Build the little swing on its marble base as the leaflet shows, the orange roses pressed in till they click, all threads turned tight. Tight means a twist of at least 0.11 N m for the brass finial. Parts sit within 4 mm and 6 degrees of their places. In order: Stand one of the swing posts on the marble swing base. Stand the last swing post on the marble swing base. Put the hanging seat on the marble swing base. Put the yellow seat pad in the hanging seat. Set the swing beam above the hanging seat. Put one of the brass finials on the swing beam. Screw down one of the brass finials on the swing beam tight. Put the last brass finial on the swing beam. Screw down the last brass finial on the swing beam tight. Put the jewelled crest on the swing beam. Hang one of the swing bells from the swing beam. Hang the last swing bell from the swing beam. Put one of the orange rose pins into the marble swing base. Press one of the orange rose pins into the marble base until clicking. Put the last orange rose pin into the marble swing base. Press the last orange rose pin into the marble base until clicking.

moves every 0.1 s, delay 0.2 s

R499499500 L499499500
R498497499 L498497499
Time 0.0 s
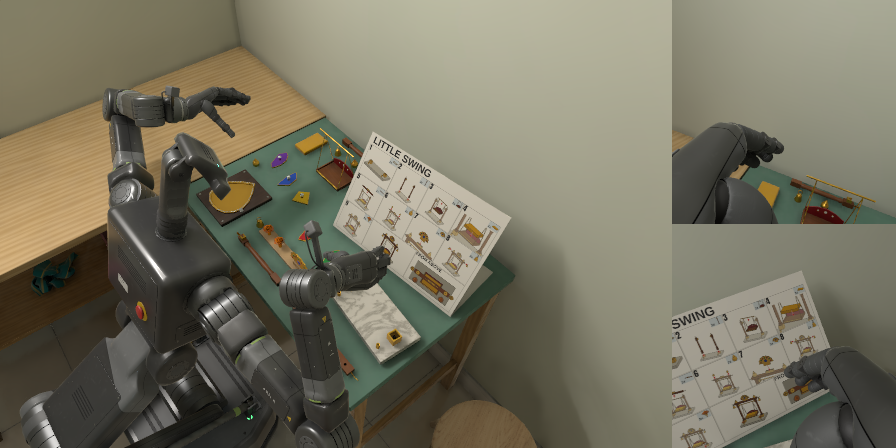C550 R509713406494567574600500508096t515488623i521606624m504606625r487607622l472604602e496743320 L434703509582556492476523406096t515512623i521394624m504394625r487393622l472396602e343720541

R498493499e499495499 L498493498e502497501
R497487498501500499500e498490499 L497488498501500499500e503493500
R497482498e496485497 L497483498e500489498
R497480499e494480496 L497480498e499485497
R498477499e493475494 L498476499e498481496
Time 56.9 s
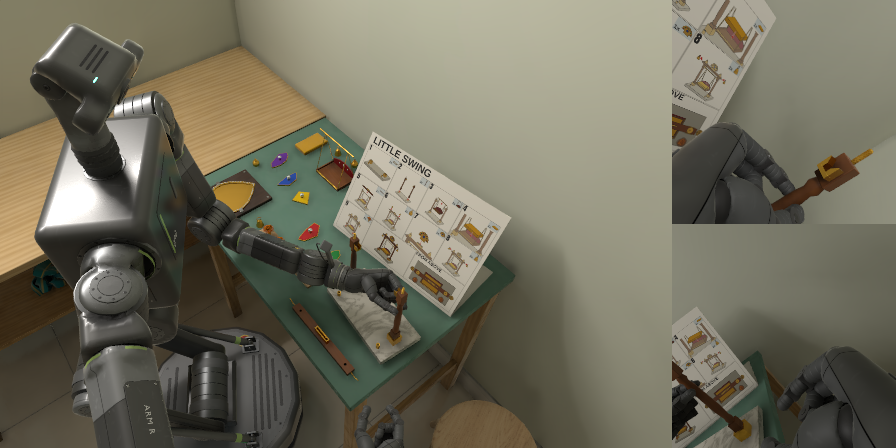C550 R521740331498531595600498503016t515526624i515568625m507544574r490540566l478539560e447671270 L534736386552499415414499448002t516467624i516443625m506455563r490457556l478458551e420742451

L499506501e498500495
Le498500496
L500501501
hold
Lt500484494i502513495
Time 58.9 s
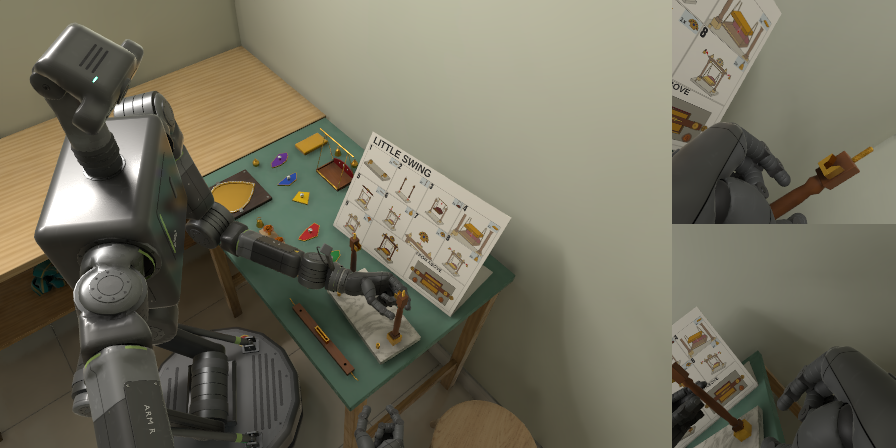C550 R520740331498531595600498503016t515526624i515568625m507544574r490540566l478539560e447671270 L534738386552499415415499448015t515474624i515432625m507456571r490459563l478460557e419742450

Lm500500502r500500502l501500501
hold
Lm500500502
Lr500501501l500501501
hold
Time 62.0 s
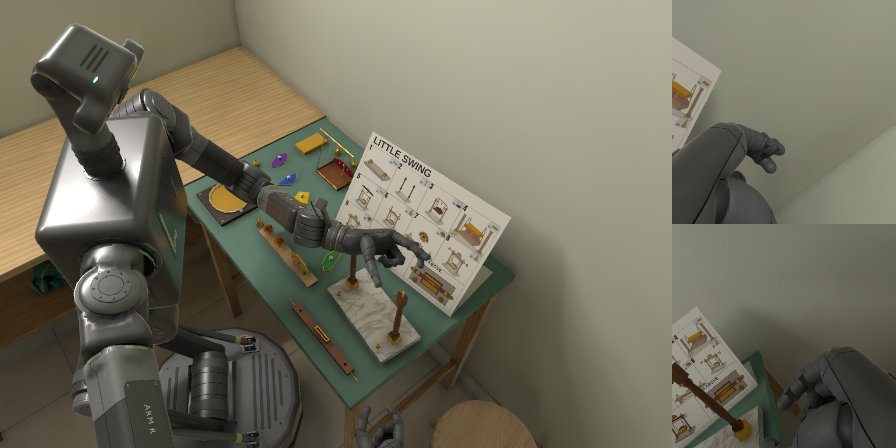C550 R521740331498531595600498503016t515526624i515568625m507544574r490540566l478539560e447671270 L532702389550501413413506450096t515512623i523395625m506398626r490460566l479461560e441730475

L494484509504502495500t500488501i500508501m500509500
L488470518510505489500t500485501i500512501m500512500
L484468523513507487500t500487500i500513500m500512500e511473545
L483472524513507487500t500488500i500511500m500512500e508471546
L483480522513507488500t500487500i500511500m500512500
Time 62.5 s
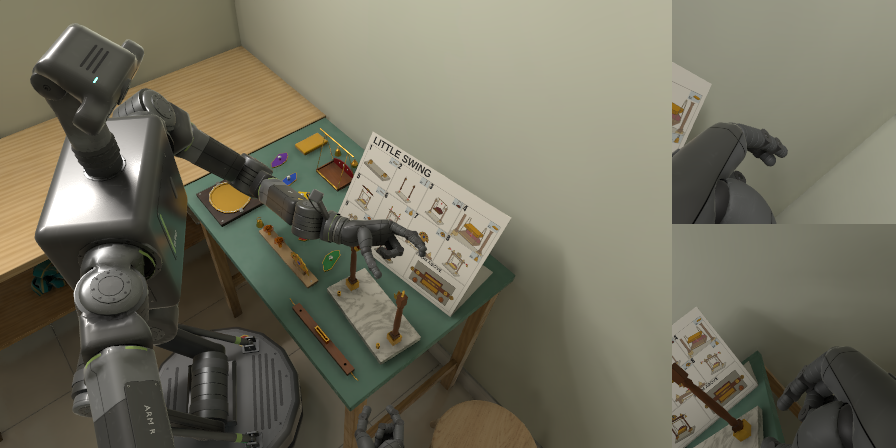C550 R521740331498531595600498503016t515526624i515568625m507544574r490540566l478539560e447671270 L529694393546505411412519455079t515499624i524405626m506405625r490460566l479461560e444724487

L483484521514507487500t500486500i500512500m500512500
L484487522514507487500t500488500i500511500m500512500
L484489522513507487500t500490500i500512500m500512500
L484490522513507488500t500496500
L484490523514506488500t500498499i500503499m500502499r500500499l500500499
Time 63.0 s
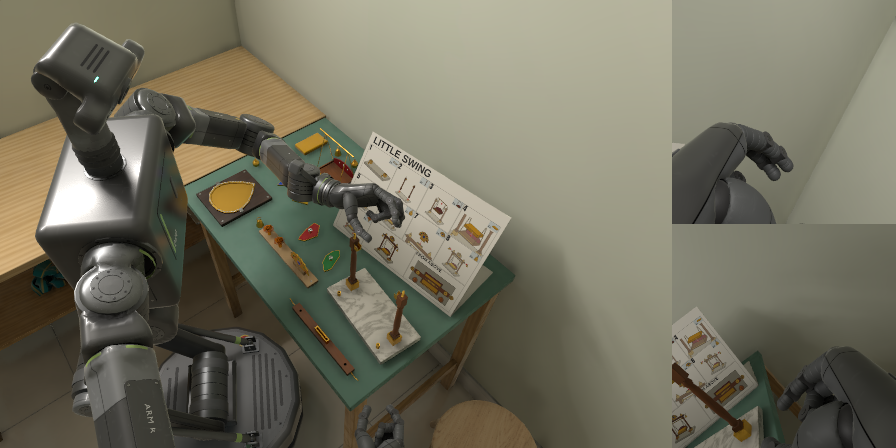C550 R521740331498531595600498503016t515526624i515568625m507544574r490540566l478539560e447671270 L520686404538519409416548475042t515480624i523423626m506423625r490460566l479461560e441710508

L484490523514506488500t500501500i500502500m500501500r500499500l501500500
L484491522514507488500t500497500i500504500m500503500
L484491522514507488500
L485491522514507488500i500501500m500501500
L485492522513507488500t500491498i500504499m500504499r500500498l500499498
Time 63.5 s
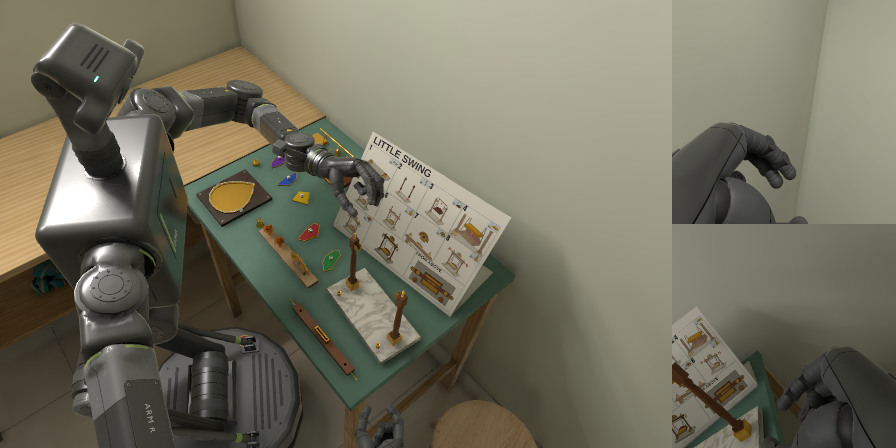C550 R521740331498531595600498503016t515526624i515568625m507544574r490540566l478539560e447671270 L510681417533536413429570502029t515475624i524432625m506431625r490459566l479461560e434694523

L486492522513507488500t500499500i500501500m500501500r500501500l500499500
L487493523514507488500t500495499i500504499m500503499r500500499l500500499
L487493523515507489500t500504501i500499501m500499501r500500501l500500501
L487494522514507490500
L487494522514507489500l500500501e482482509
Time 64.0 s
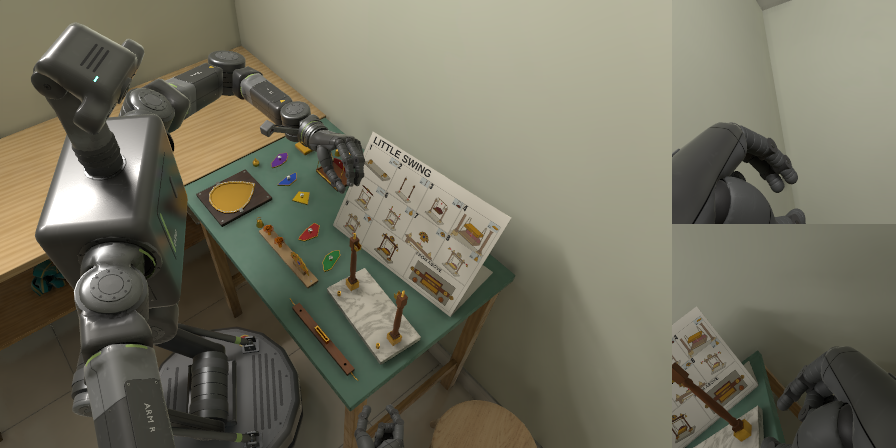C550 R521740331498531595600498503016t515526624i515568625m507544574r490540566l478539560e447671270 L503679427532550419445579527021t515470624i524435625m506434624r490460565l479461559e424680532

L487495522515508489500i500499500e483486507
L488495522515508489500
L489495522514507490500
L489496523515507490500
L490496523515508490500
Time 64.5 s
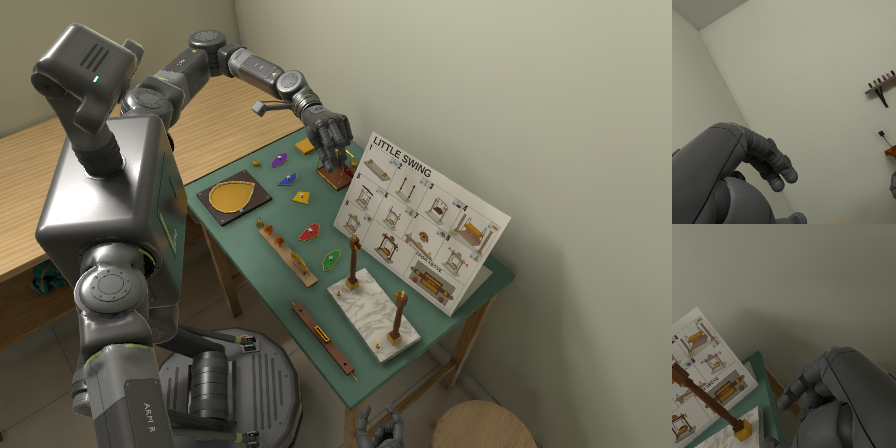C550 R520739331498531595600498503016t515526624i515568625m507544574r490540566l478539560e447671270 L496677439533564431467577555026t515474624i524433626m506433626r490459566l479461560e415672536

L490497522515508490500
L490497522515508491500
L491497522515508491500
L492498523516508491500
L493500523516508492500
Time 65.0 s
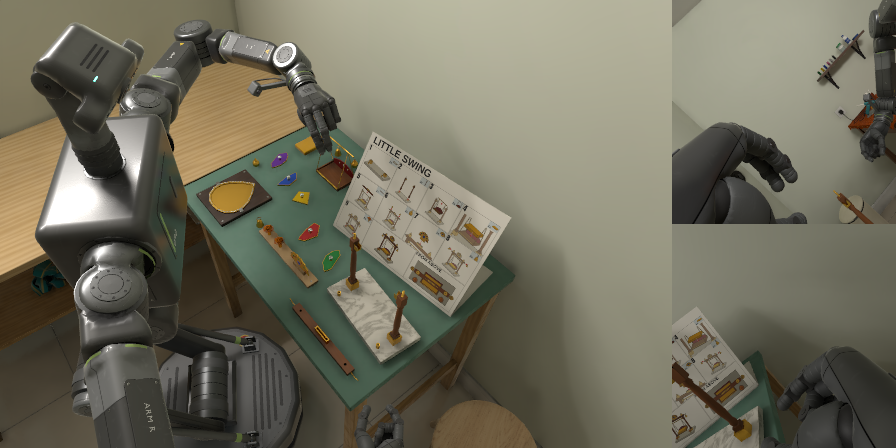C550 R520739331498531595600498503016t515526624i515568625m507544574r490540566l478539560e447671270 L491675452537575446489562578026t515474624i524433626m506433626r490459566l479461560e409667537

L494500524516509492500
L494501524516509493500
L494502524516508493500
L495502523516508493500
L496502524516509493500
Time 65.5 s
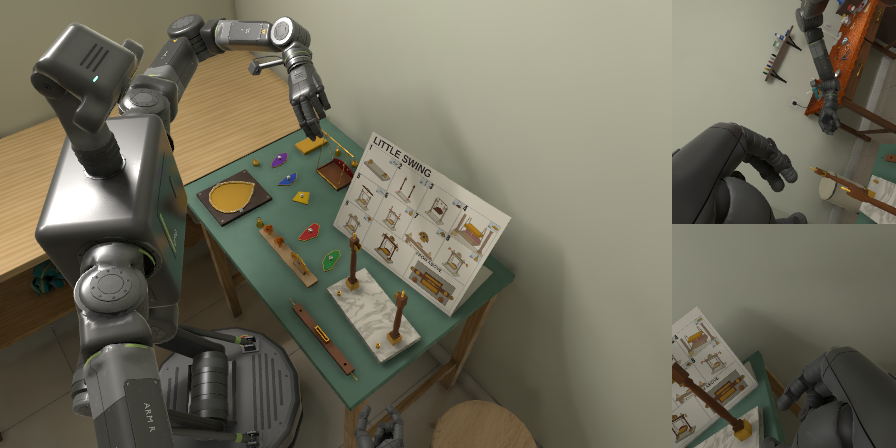C550 R520739331498531595600498503016t515526624i515568625m507544574r490540566l478539560e447671270 L487676466542584465511534594026t515474624i524433626m506433626r490459566l479461560e407665538

L497504525517509494500
L498506525517509495500
L499506525517509496500
L500507526517509496500
L500508526517509497500
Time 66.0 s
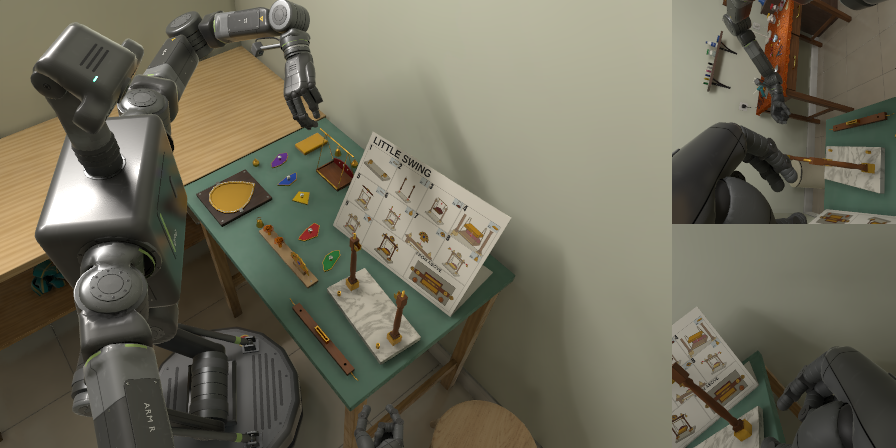C550 R520739331498531595600498503016t515526624i515568625m507544574r490540566l478539560e447671270 L486679478547587482527505596026t515474624i524433626m506433626r490459566l479461560e408664537

L500510527517508498500
L501513527518508498500
L503516528518509499500
L504517528518509500500
L504519529518508501500
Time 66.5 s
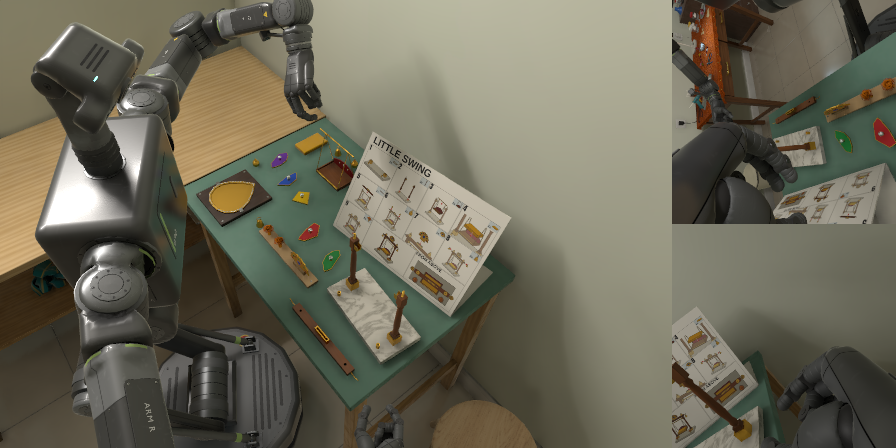C550 R520739331498531595600498503016t515526624i515568625m507544574r490540566l478539560e447671270 L486685493550587502542474587026t515474624i524433626m506433626r490459566l479461560e410664537

L504523530518508502500
L505530530517507502500
L506537529517507503500
L505542525514506504500
L504544519510504503500e500504500
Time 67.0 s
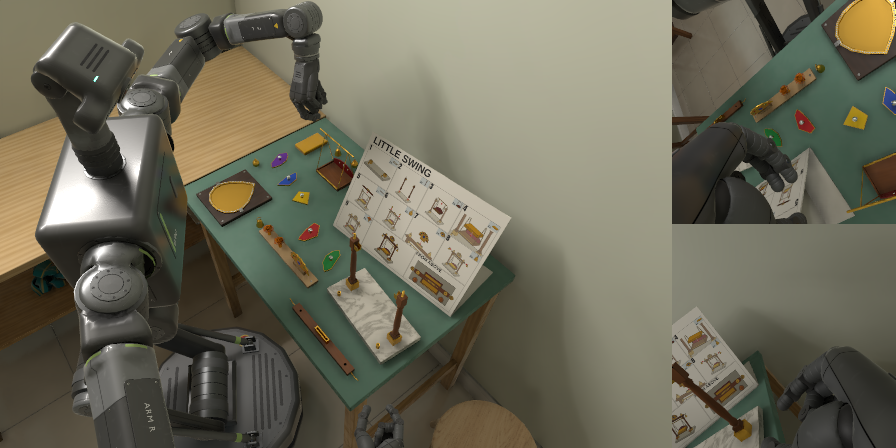C550 R520739331498531595600498503016t515526624i515568625m507544574r490540566l478539560e447671270 L488698510549584522555450567026t515474624i524433626m506433626r490459566l479461560e413666537

L503541514507502502500
L502536511506502502500
L501530508505502502500
L501526507504501502500
L501519506503501501500
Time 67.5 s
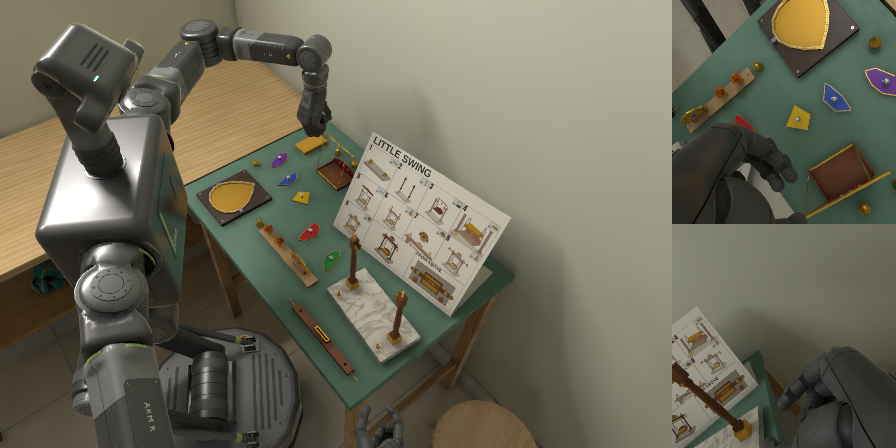C550 R520739331498531595600498503016t515526624i515568625m507544574r490540566l478539560e447671270 L490720519546583533562444554026t515474624i524433626m506433626r490459566l479461560e414669536

L501514504
L500507502
hold
hold
L500499500
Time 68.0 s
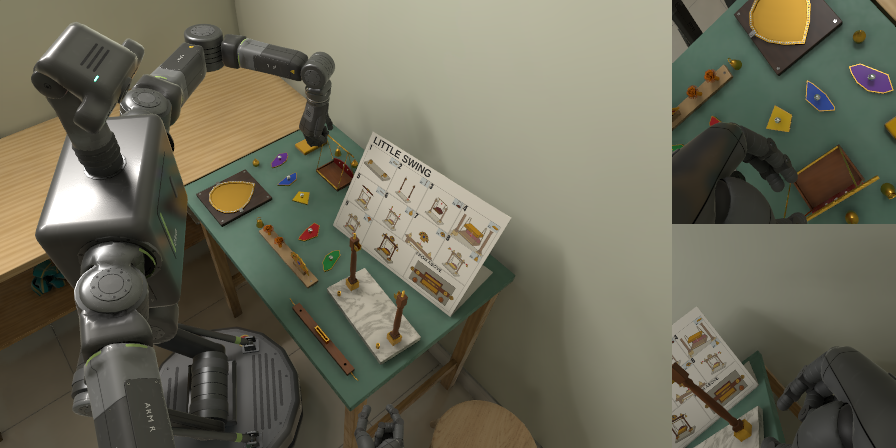C550 R520739331498531595600498503016t515526624i515568625m507544574r490540566l478539560e447671270 L490728521545582535564443552026t515474624i524433626m506433626r490459566l479461560e415670536

L501500501
L504505503
L508511505501501500500
L512516506
L514520508
L512519508500500501500
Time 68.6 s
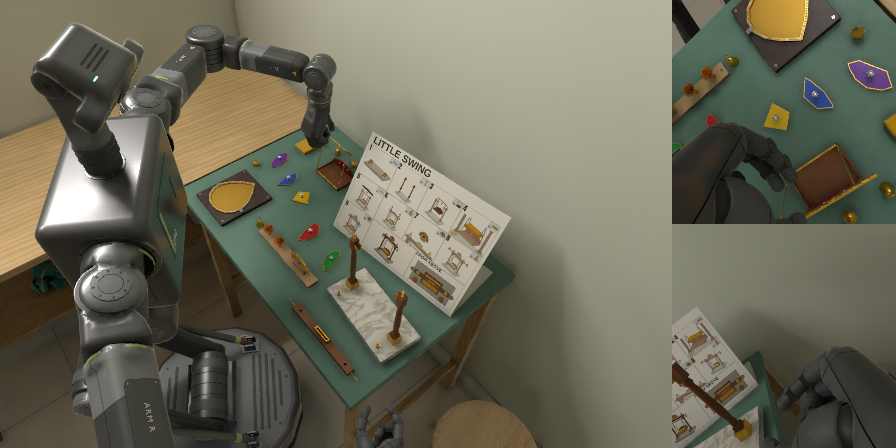C550 R520739331498531595600498503016t515526624i515568625m507544574r490540566l478539560e447671270 L493731523545582536564442551026t515474624i524433626m506433626r490459566l479461560e417672535

L510516507
L507511505
L504508504
L502504502
L500501501
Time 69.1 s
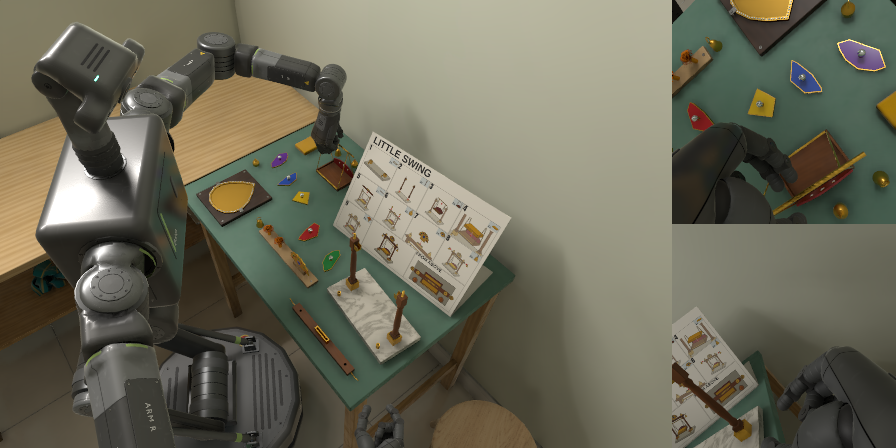C550 R521740331498531595600498503016t515526624i515568625m507544574r490540566l478539560e447671270 L499740527545582536564443551026t515474624i524433626m506433626r490459566l479461560e422675534

hold
Lt500498500i500503500m500503500
Lt500495500i500506500m500505500
Lt500495500i500506500m500506500
Lt500495500i500506500m500506500
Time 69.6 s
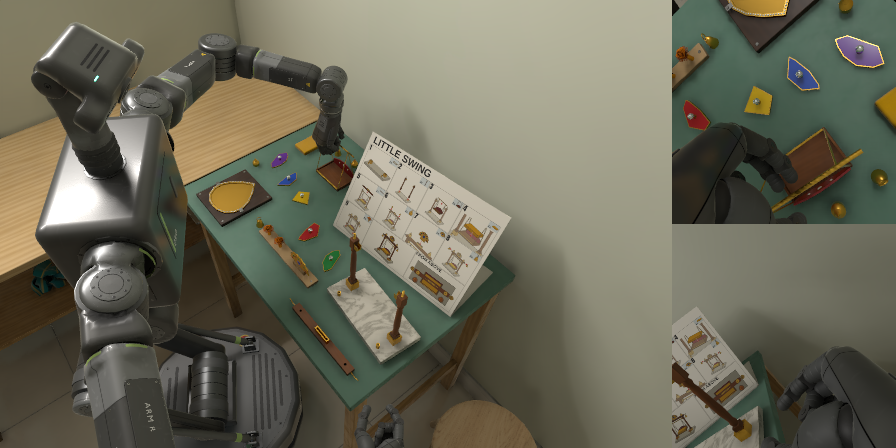C550 R521739331498531595600498503016t515526624i515568625m507544574r490540566l478539560e447671270 L499740527545582536564443551022t515472624i524435626m506435626r490459566l479461560e422675534

Lt500496500i500506500m500506500
Lt500496500i500506500m500506500
Lt500496500i500507500m500506500
Lt500496500i500507500m500506500
Lt500495500m500506499
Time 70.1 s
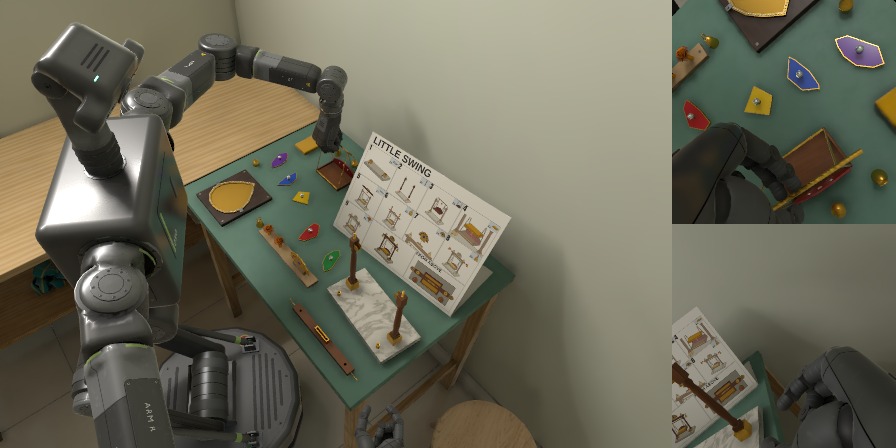C550 R521740331498531595600498503016t515526624i515568625m507544574r490540566l478539560e447671270 L499740527545582536564443551006t515465624i524444626m506444626r490459566l479461560e422675534

Lt500495500
Lt500495498i499504498m500502498l500500499
Lt501489496i498507497m500504497r500500497l500500497
Lt501485494i498509496m499507496l501500497
Li498508497r500500497
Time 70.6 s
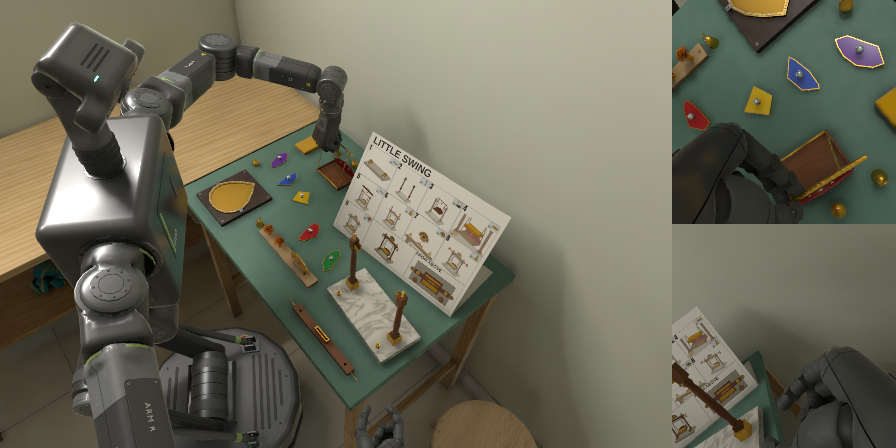C550 R521740331498531595600498503016t515526624i515568625m507544574r490540566l478539560e447671270 L499740527545582536564443551000t515463624i524449626m507447625r490459565l479461558e422675534

Lr500500497l501499498
Lt502486495l500500498
Lr500500497l500500498
Lr500500497l500500498
L500495500
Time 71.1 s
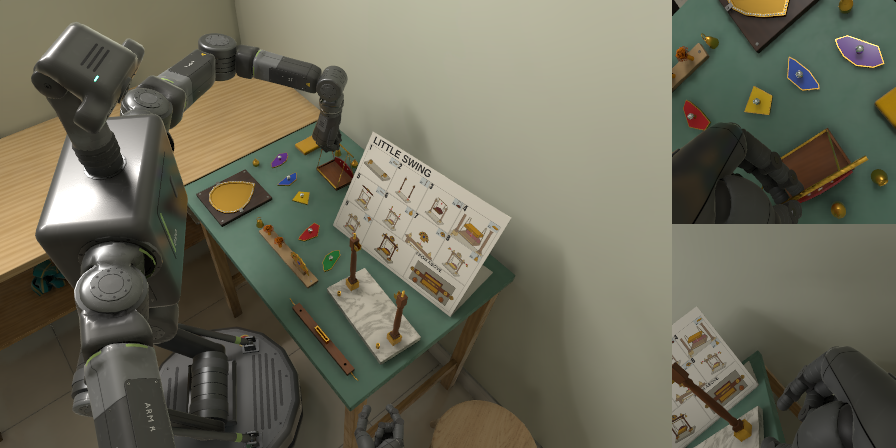C550 R521740331498531595600498503016t515526624i515568625m507544574r490540566l478539560e447671270 L499740527545582536564443551000t515462624i524449626m506447625r490460561l479460555e422675534

L499491499500501500500r500499497l500499498
L499486499
L499483500
L499482500i497509497r499499498l500499498
L500483500
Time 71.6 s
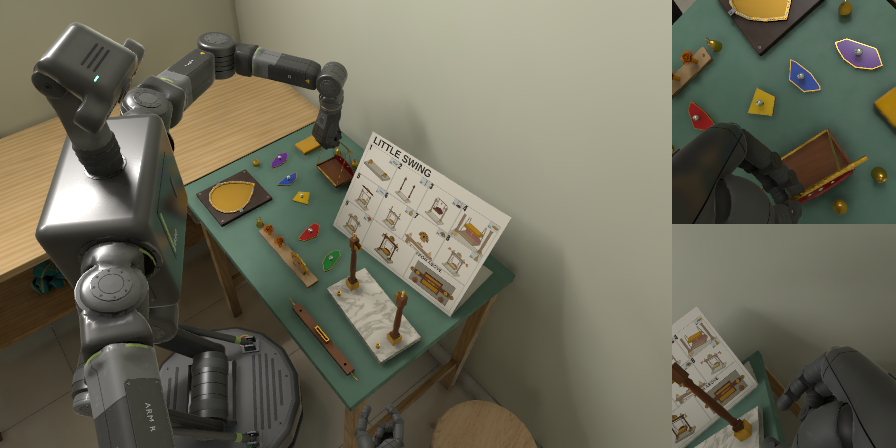C550 R521739331498531595600498503016t515526624i515568625m507544574r490540566l478539560e447671270 L499735526545582535565443550000t515462624i524449626m506447625r491459557l479459552e422674534

L500486500
L500489500
L499493500
hold
hold
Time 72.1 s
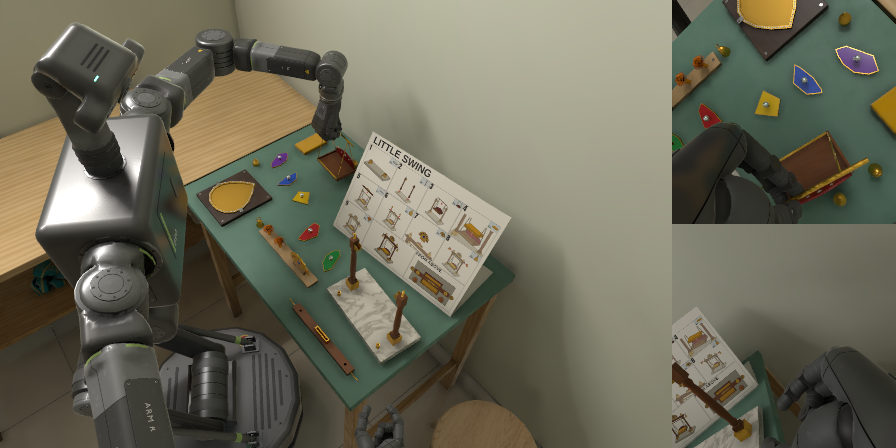C550 R521740331498531595600498503016t515526624i515568625m507544574r490540566l478539560e447671270 L499729526545582535565443550000t515463624i524449626m506448625r490458556l478458551e421672534

L500500500
hold
hold
hold
L500500500
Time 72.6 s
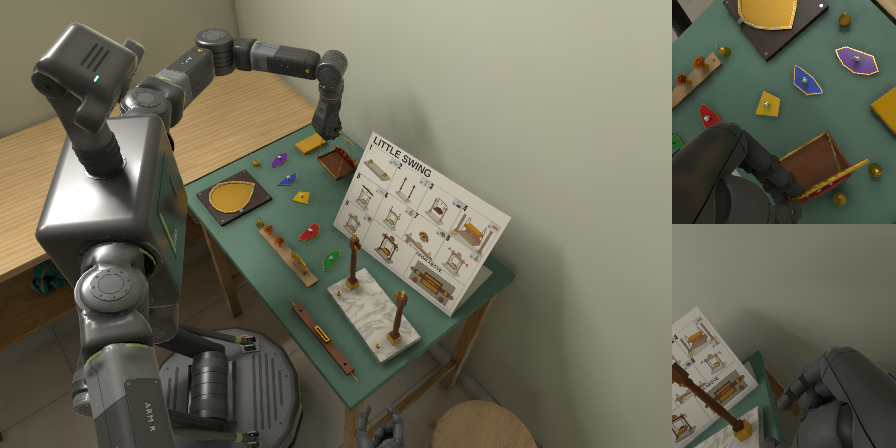C550 R521740331498531595600498503016t515526624i515568625m507544574r490540566l478539560e447671270 L499729526545582535565443550000t515463624i524449626m506448625r490458556l478458551e421672534

hold
hold
hold
L499491499
L500481497
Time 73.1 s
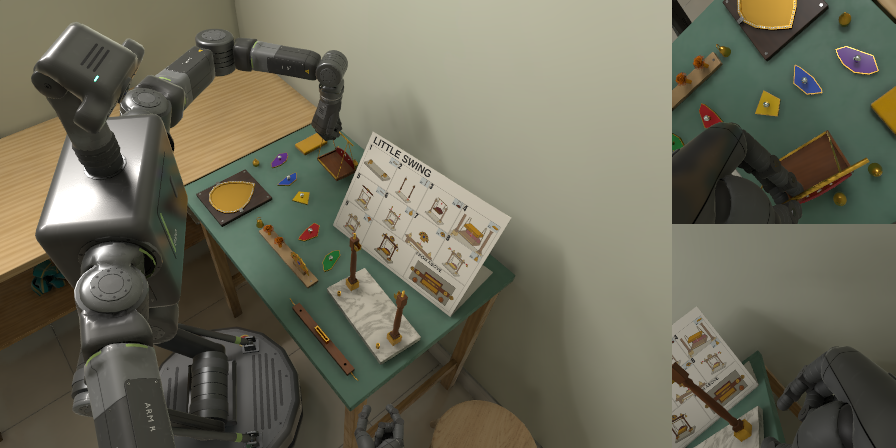C550 R521740331498531595600498503016t515526624i515568625m507544574r490540566l478539560e447671270 L499729526545582535565443550000t515463624i524449626m506448625r490458556l478458551e422673534

L501472495
L501466494
L502457494
L502452493
L502447491
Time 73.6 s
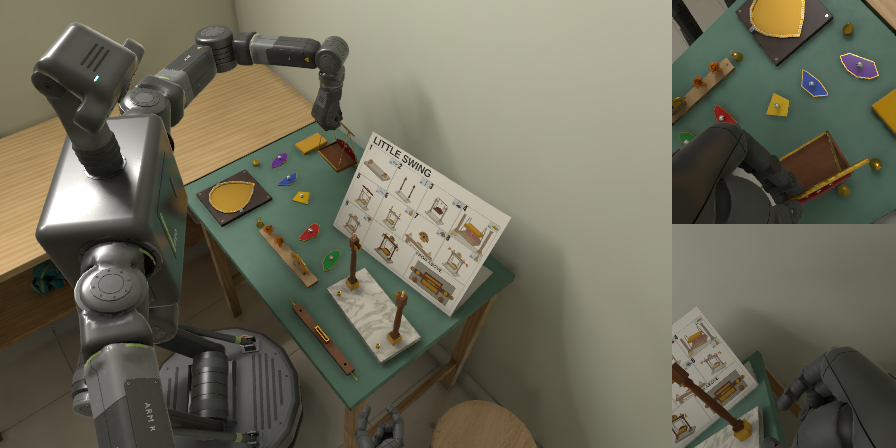C550 R521739331498531595600498503016t515526624i515568625m507544574r490540566l478539560e447671270 L500711524545582535565443550000t515463624i524449626m506448625r490458556l478458551e423669534

L502446490e513481496
L503446489e513474496
L503447487e513469493
L505449481e514466491
L507450476e514461488
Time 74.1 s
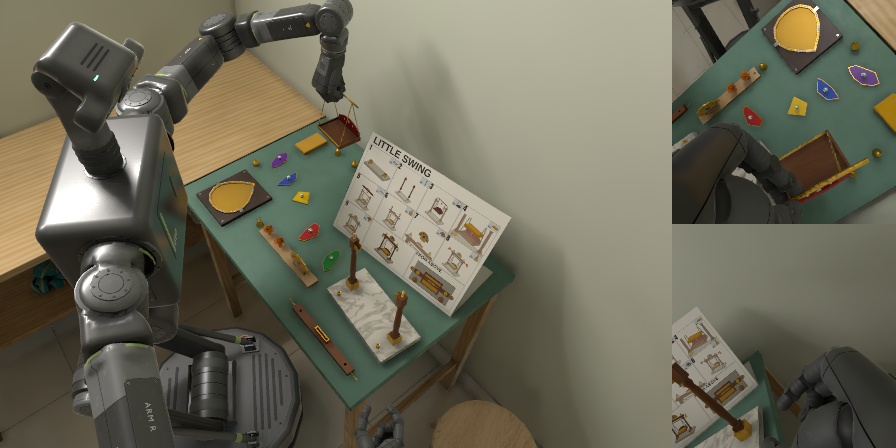C550 R521740331498531595600498503016t515526624i515568625m507544574r490540566l478539560e447671270 L501686518545582535565443550000t515463624i524449626m506448625r490458556l478458551e430658532

L508455472e515461485
L509456468e516460481
L510459464e514459478
L510463462e513458474
L511466458e513457470
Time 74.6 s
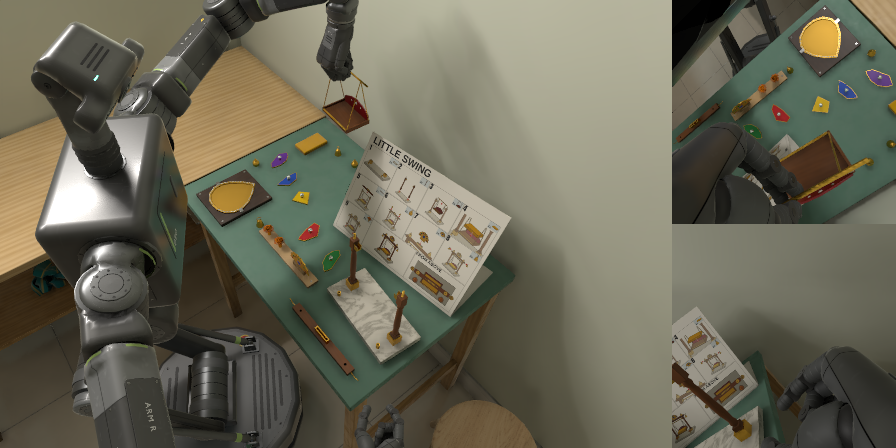C550 R521740331498531595600498503016t515526624i515568625m507544574r490540566l478539560e447671270 L506660500545582535565443550000t515463624i524449626m506448625r490458556l478458551e438636523

L512472456e512459466
L514477453e513464463
L514483452e516474463
L514489450
L514496450
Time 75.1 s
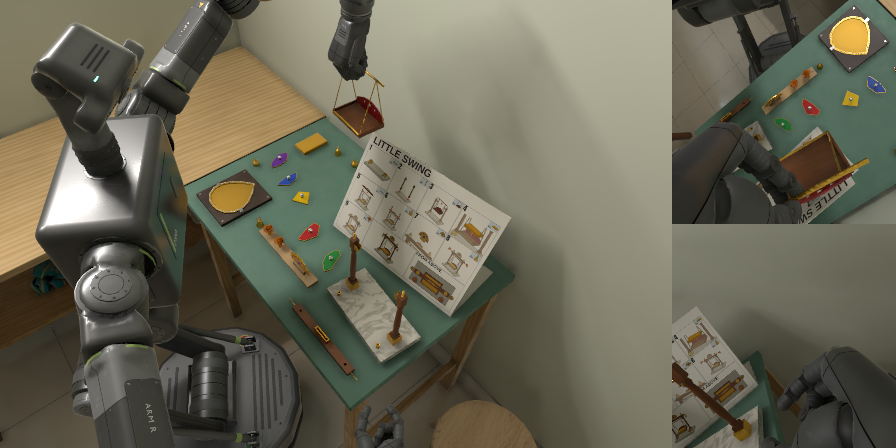C550 R521740331498531595600498503016t515526624i515568625m507544574r490540566l478539560e447671270 L513648478545582536565443550000t515463624i524449626m506448625r490458556l478458551e446617504

L515502449
L515507449
L514512450
L513517452m500506498r500499500
L512521454
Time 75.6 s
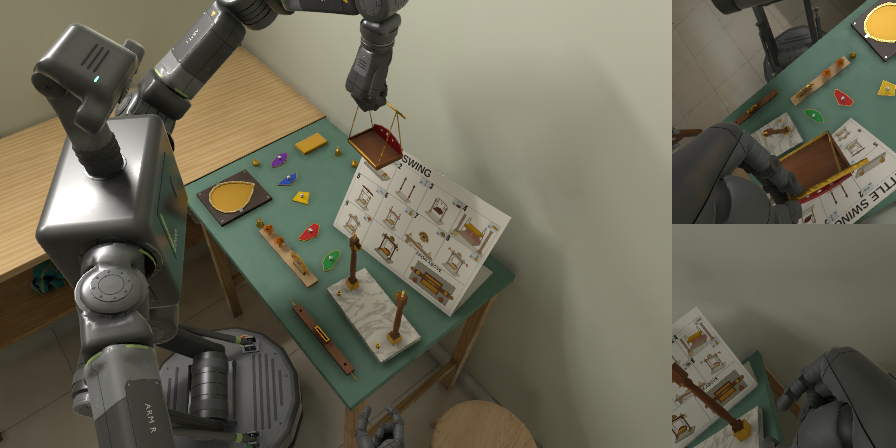C550 R521740331498531595600498503016t515526624i515568625m507544574r490540566l478539560e447671270 L522651450544582536565443550000t515463624i524449626m506448625r490458556l478458551e459615485

L512525456
L512529458500501499500
L511532460
L509536465
L508541470
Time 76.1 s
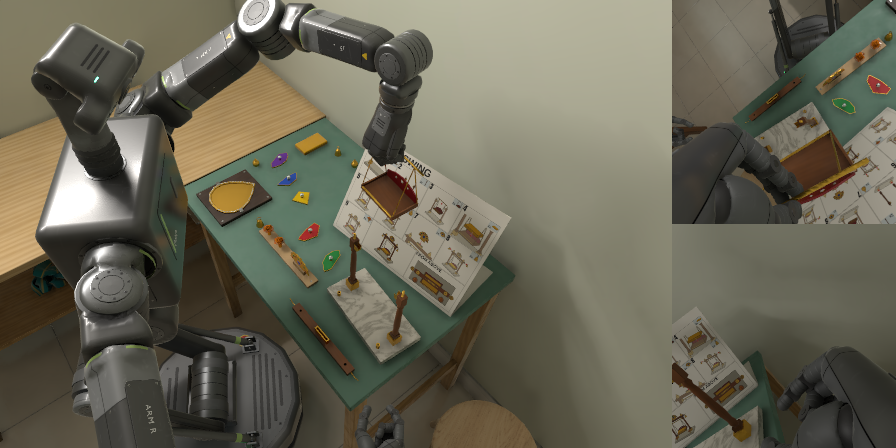C550 R521740331498531595600498503016t515526624i515568625m507544574r490540566l478539560e447671270 L530665426545582536565443549000t515463624i524449626m506448626r490457556l478458551e469621468

L506546477
L504549483
L502551486e513532494
L499550487e515541497
L492546486e512540500
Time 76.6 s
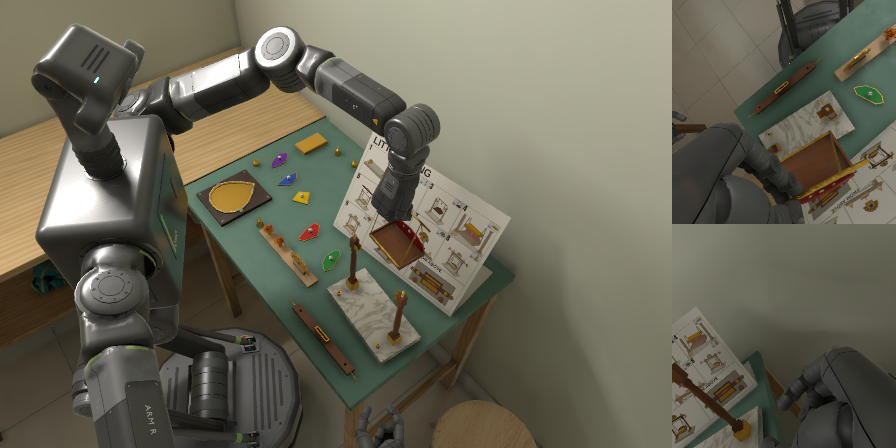C550 R521740331498531595600498503016t515526624i515568625m507544574r490540566l478539560e447671270 L533690414545582536565442549000t515463624i524449626m506447626r490457556l478458551e476635460

L485538485e507530501
L480531486
L479526487
L482521490
L484517492
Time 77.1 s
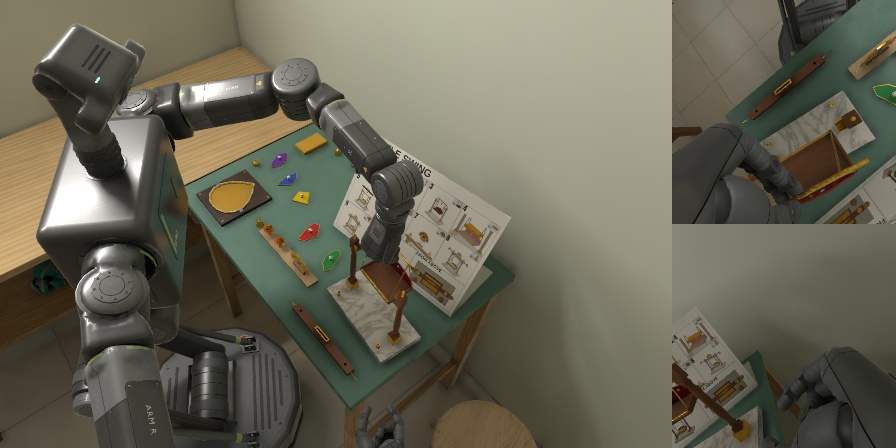C550 R521740331498531595600498503016t515526624i515568625m507544574r490540566l478539560e447671270 L527711406546582536565442549000t515463624i524449626m506447626r490457556l478458551e480649461

L488512494
L491508496e501508499
L494504498e501509500
Lt503485495i498508497m499507496e501505498
hold
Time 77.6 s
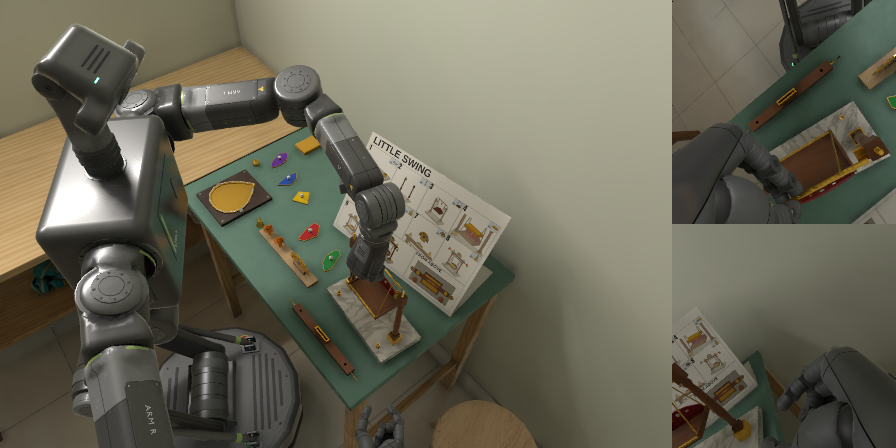C550 R521740331498531595600498503016t515526624i515568625m507544574r490540566l478539560e447671270 L521718402545582535565442549000t515463624i524449626m506447626r490457556l478458551e480653461

L498499501
hold
hold
L499500501500501500500
L498502502500502500500
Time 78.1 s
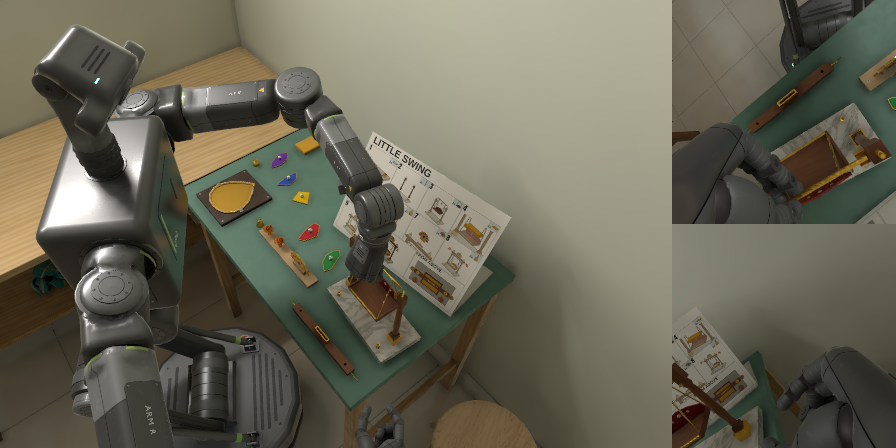C550 R521740331498531595600498503016t515526624i515568625m507544574r490540566l478539560e447671270 L521717402545582535565442550000t515463624i524449626m506448625r490457556l478458551e480653461

L498504502500503500500
L498504501
L498505501500501500500
L498505501
L498505501
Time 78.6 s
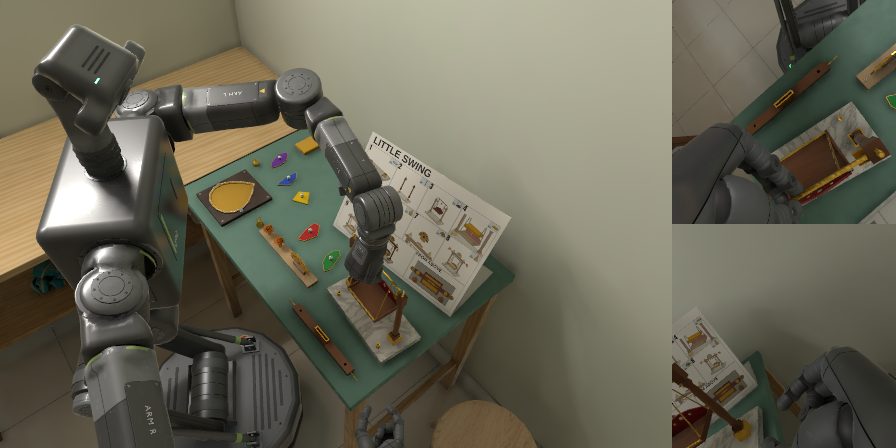C550 R521740331498531595600498503016t515526624i515568625m507544574r490540566l478539560e447671270 L521720402546582534567443547000t515463624i524449626m506448625r490457556l478458551e480654461

L499504501
L499504501
L499504501
L499504501
L499504501
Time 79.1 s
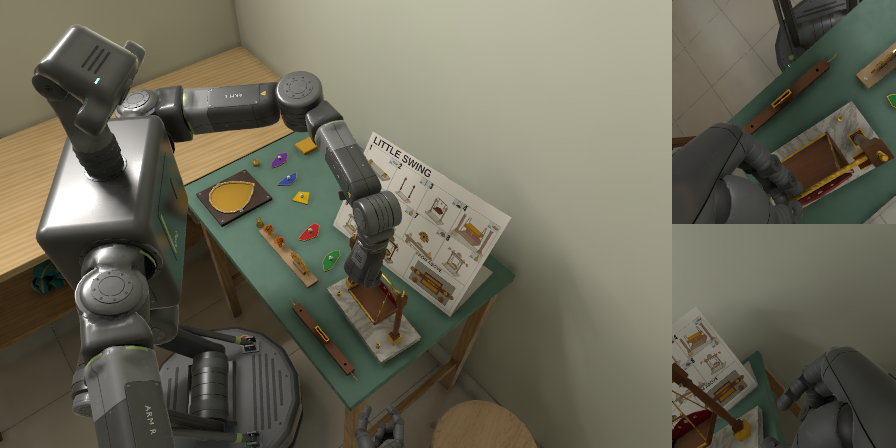C550 R521740331498531595600498503016t515526624i515568625m507544574r490540566l478539560e447671270 L521723403546582534567443547000t515463624i524449626m506448625r490457556l478458551e481656461

L498504500
L498503500
hold
hold
hold
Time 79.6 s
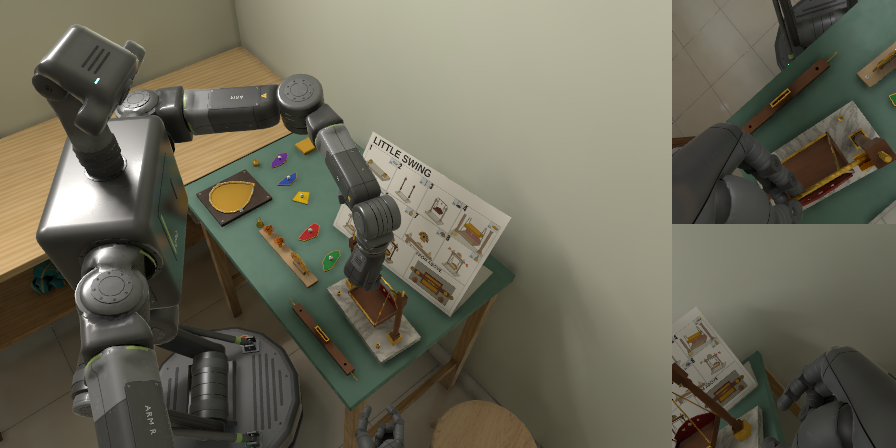C550 R521740331498531595600498503016t515526624i515568625m507544574r490540566l478539560e447671270 L521725402546582534567443547000t515463624i524449626m506448625r490457556l478458551e481657461

hold
Lt502485495m500505498
L498498502
hold
hold
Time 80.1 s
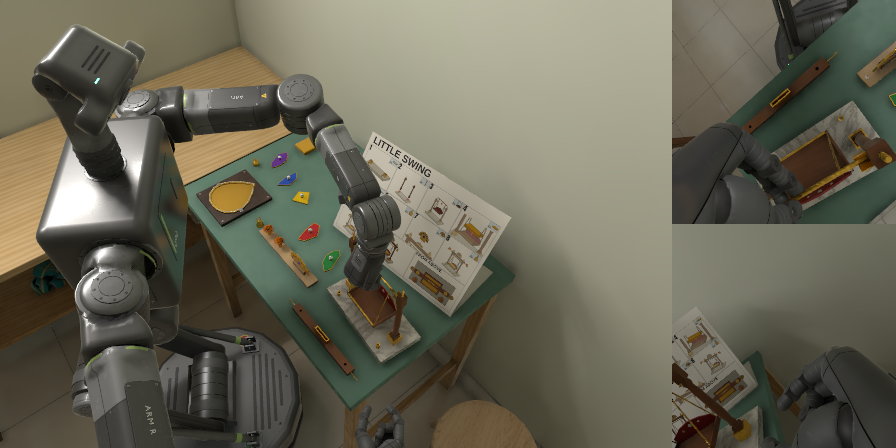C550 R521740331498531595600498503016t515526624i515568625m507544574r490540566l478539560e447671270 L521725403546582534567443547000t515462624i524449626m506448626r490457556l478458551e481657461

hold
Lt501490497i499505498m500504498
Lt500498499i500501499m500501499
Lt500501500i500499500m500499500
Lt500501500i499499500m500498500
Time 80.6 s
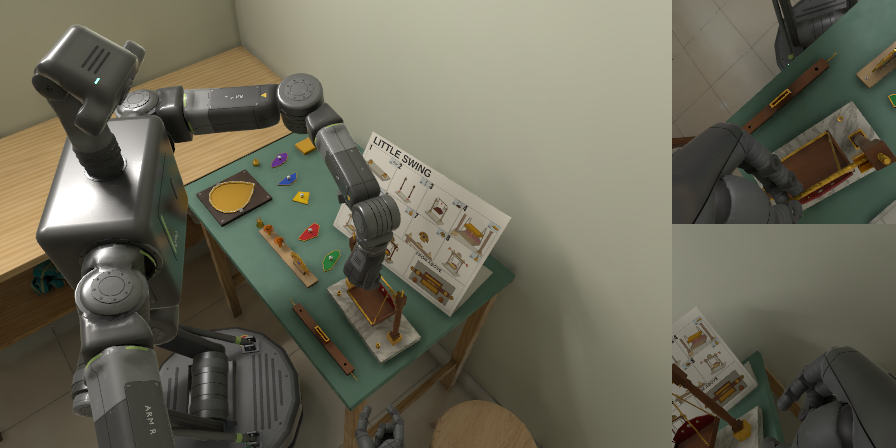C550 R521740331498531595600498503016t515526624i515568625m507544574r490540566l478539560e447671270 L521725403546582534567443547000t515463624i524448626m506447626r490457556l478458551e481657461

Lt500502500i500498500m500498500
Lt500502500i500498500m500497500
Lt500506500i500491500m500492500r500501502l500501501
Lt500511500i499487500m500488500r500503503l501503503
Li500487499m500489499r500502506l501502505
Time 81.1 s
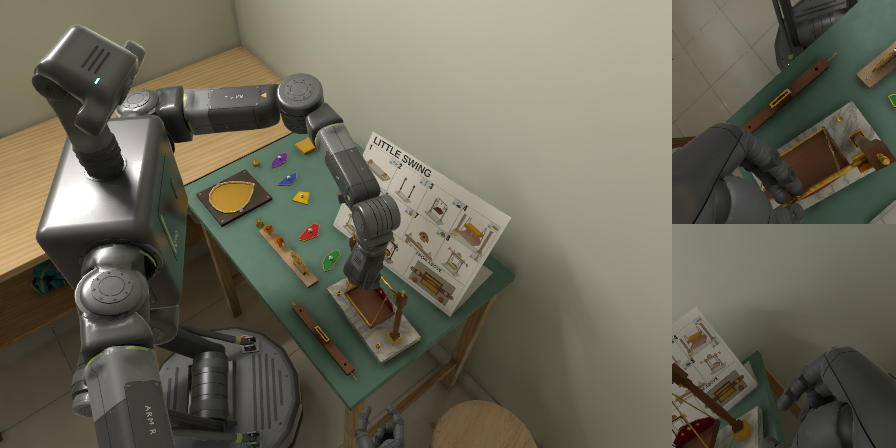C550 R521740331498531595600498503016t515526624i515568625m507544574r490540566l478539560e447671270 L521725403546582534567443547011t515468624i524442626m506441626r490458557l478459551e481657461

Lt500505500r500501504
Lr500500503
Li500499500m500499500r500500502l500499503
Lr500500502l500500504
Lr500500502
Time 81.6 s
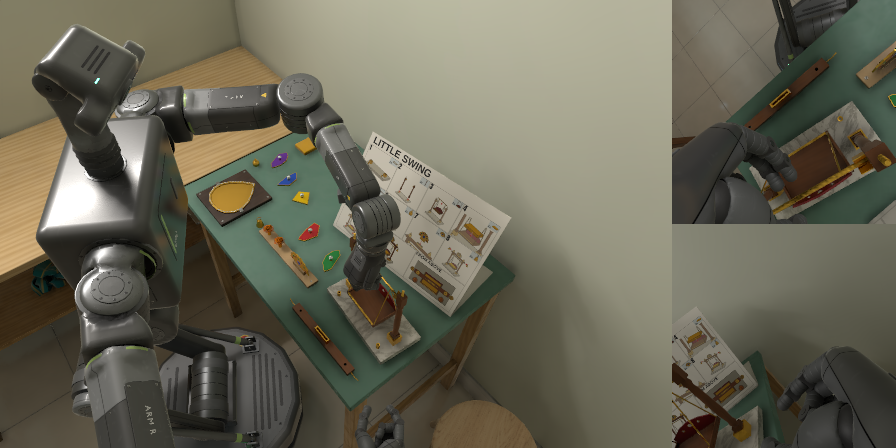C550 R521740331498531595600498503016t515526624i515568625m507544574r490540566l478539560e447671270 L521725403546582534567443547028t515475624i524431625m506432625r490460562l479461556e481657461

Lr500500502
Lr500500502
Lr500500502
hold
hold
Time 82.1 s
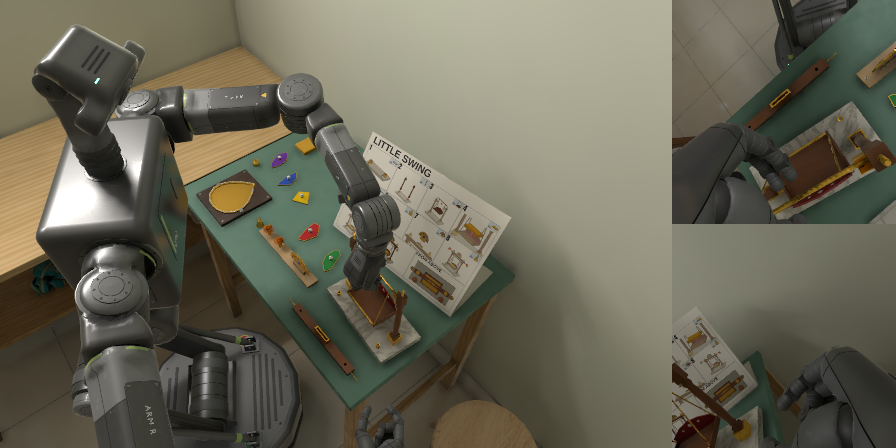C550 R521740331498531595600498503016t515526624i515568625m507544574r490540566l478539560e447671270 L521725403546582534567443547028t515475624i524431625m506432625r490460565l478461560e481657461

hold
hold
hold
L495491499t500503500i500497500m500496500
L490483496500501500500t500509500i500491500m500491500
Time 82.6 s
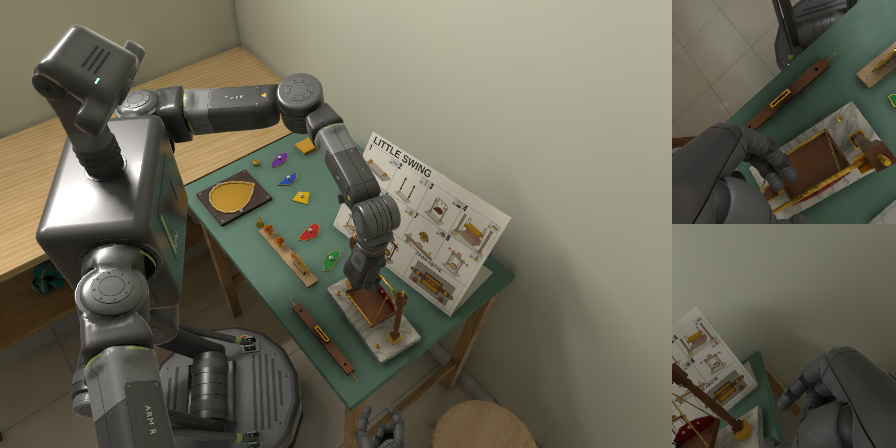C550 R521740331498531595600498503016t515526624i515568625m507544574r490540566l478539560e447671270 L520725403546582534567443547028t515475624i524431625m506432625r490460566l479461560e481657461

L485474497t500514500i500486500m500486500
L482469503499503501500t500517500i500483500m500483500
L483469520499507503500t500514500i500486500m500486500
L484473538499510505500i500492500
L486480551499512506500
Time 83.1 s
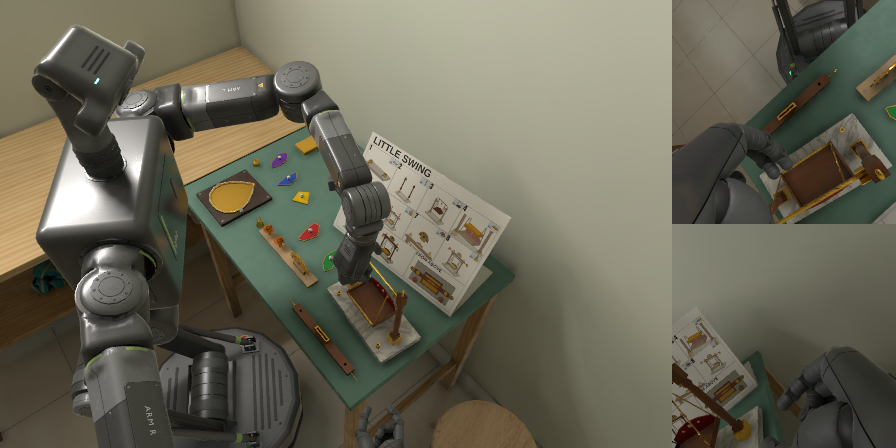C550 R521740331498531595600498503016t515526624i515568625m507544574r490540566l478539560e447671270 L514712404547583531571444544065t515492625i524413625m506413625r490460566l479461560e479650467

L488485556499513506500
L488490558500513506500t500501500
L488491558500514506500
L488492558500514507500
L488493558501514507500
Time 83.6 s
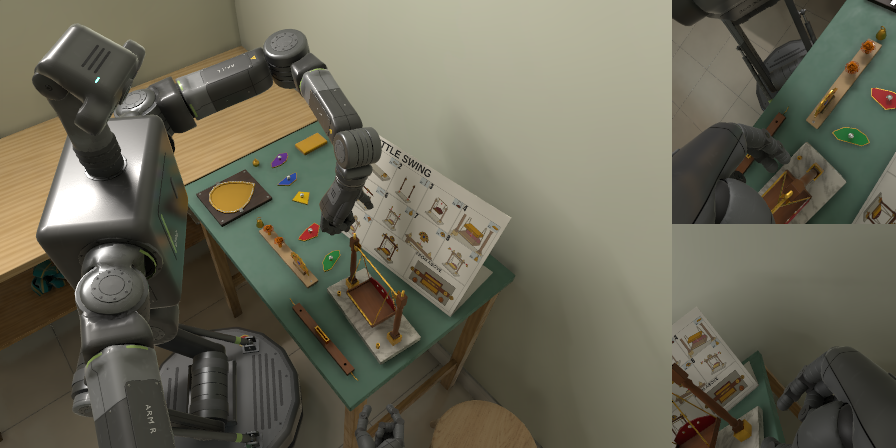C550 R521740331498531595600498503016t515526624i515568625m507544574r490540566l478539560e447671270 L506705435543588517585454524072t515497625i524410625m506410625r490460566l479461560e471648493

L488494558501514507500e476497535
L488494557501514506500e474499534
L489495557502513506500e474502531
L489496558502513506500e473496527
L489497558502514506500e471488524
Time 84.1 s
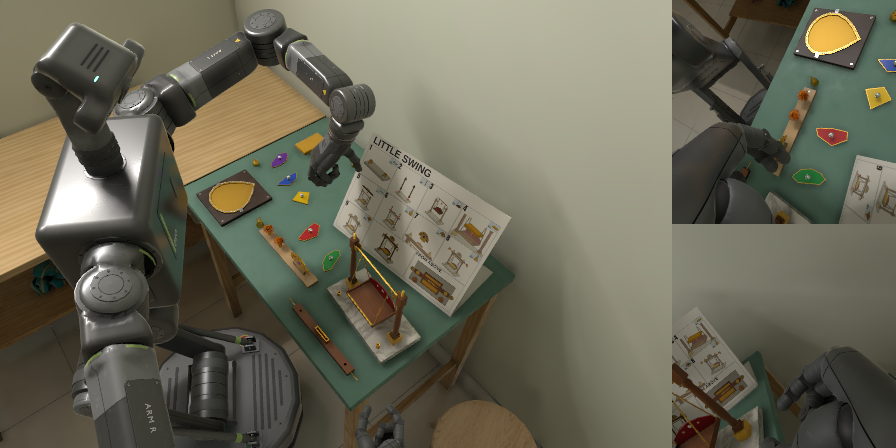C550 R521740331498531595600498503016t515526624i515568625m507544574r490540566l478539560e447671270 L500702461537592509593462503072t515497625i524410625m506410625r490460566l479461560e457648512

L488497558503514506500e470484521
L488500557503514506500e472485517
L488501558503514506500e473493517
L489503557503513506500e476502516
L489506557504513505500
